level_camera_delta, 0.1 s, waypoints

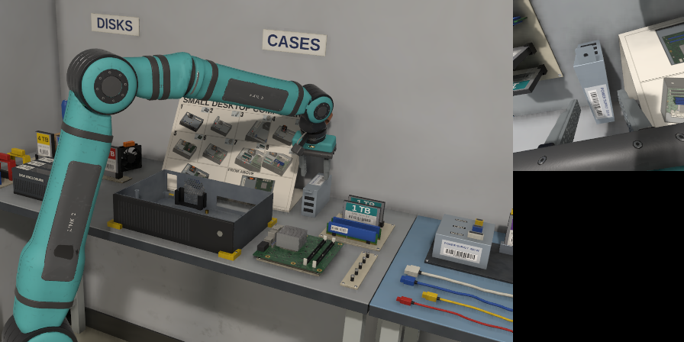R 189 515 1505, 13 94 31, -93 1 37, 55. Base. Camera 1430, 2 32 95, 100 -5 0

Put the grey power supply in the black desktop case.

R491508477499500500500 B500501500
